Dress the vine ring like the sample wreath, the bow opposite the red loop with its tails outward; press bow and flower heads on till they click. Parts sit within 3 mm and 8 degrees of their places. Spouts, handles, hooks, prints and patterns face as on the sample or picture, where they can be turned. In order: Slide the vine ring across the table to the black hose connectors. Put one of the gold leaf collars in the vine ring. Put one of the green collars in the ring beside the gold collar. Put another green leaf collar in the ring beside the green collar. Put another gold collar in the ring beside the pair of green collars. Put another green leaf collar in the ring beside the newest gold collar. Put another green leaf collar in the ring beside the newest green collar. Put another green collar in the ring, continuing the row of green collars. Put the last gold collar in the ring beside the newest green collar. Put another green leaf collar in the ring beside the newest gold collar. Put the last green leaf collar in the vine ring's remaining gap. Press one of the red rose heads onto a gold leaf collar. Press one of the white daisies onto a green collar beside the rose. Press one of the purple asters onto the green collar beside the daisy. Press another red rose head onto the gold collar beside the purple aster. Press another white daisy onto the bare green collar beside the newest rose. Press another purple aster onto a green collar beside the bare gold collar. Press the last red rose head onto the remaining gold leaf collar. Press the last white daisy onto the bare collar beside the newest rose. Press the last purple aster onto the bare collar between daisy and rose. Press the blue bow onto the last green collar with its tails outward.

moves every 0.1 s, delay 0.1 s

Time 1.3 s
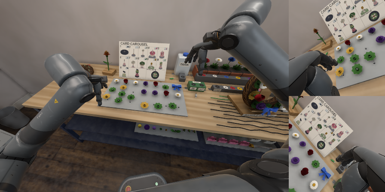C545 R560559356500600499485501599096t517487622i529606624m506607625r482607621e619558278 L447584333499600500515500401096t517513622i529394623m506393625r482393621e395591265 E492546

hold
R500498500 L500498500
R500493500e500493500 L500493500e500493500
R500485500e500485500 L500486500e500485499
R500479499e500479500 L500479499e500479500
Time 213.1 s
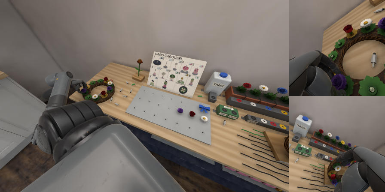C549 R638558258499600499570501571096t517487622i529606623m506607625r482607621e610557165 L372644385496600499484499401033t517477623i526426625m506428624r486457557e407596284 E545550

L500508500t503471491m500514496
Lt503472491i499515496m500513496
hold
Lt503474492i499515497m500512497
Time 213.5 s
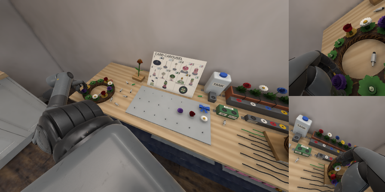C549 R638558258499600499570501571096t517487622i529606623m506607625r482607621e610557165 L372645386496600499484499401033t516477623i526427624m506428624r486457557e407596284 E545550

Li499514497
L500504500
L500502500
L500501500
L500500500t503480495i499511498m500509497
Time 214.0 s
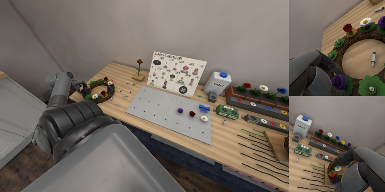C549 R638558258499600499570501571096t517487622i529606623m506607625r482607621e610557164 L372645385496600499484498401033t516477623i526427624m506428624r486457557e407596284 E545550

Lt501493499i500504500m500503499
L500499500t500501500i500499500m500499500
Lt500501500m500499500
Lt500501500i500499500m500499500
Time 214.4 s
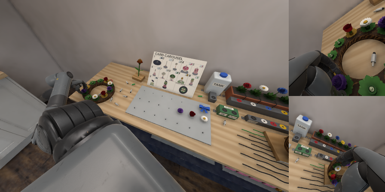C549 R638558258499600499570501571096t517487622i529606623m506607625r482607621e611557164 L372645385497600498484498401037t516479623i526425625m506427624r486457557e407596283 E545550

Lt500502500i500498500m500498500
Lt500505500i500496500m500496500r500501501
Lt500505500i500495500m500495500r500501505
L500499500i500498500m500498500r500501505
L500494500t501501500i500501500r500501505
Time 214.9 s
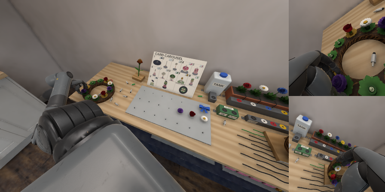C549 R638558258499600499570501571096t517487622i529606623m506607625r482607621e610557164 L372645385497600498484498401045t516484623i526421625m506423624r487458558e407596283 E545550

L500487500r500501505
L502477499r500501504
L506469498
L519468495r500500502
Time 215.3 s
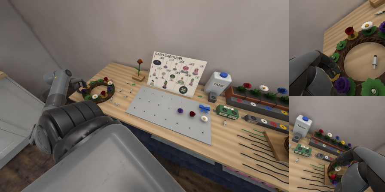C549 R638558258499600499570501571096t517487622i529606623m506607625r482607621e611557164 L373637385497600498484498401046t517485623i526422625m506422624r487460566e406594282 E545550

L534472492r500500501
L545480489
L550488489
L551494489
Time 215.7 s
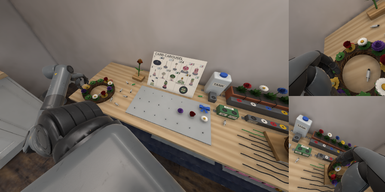C549 R638558258499600499570501571096t517487622i529606623m506607625r482607621e611557164 L385627382496600499484498401046t517485623i526422625m506422624r487460567e406595276 E545550

L551497489t500499500
L551500489
L552500488
L551500488
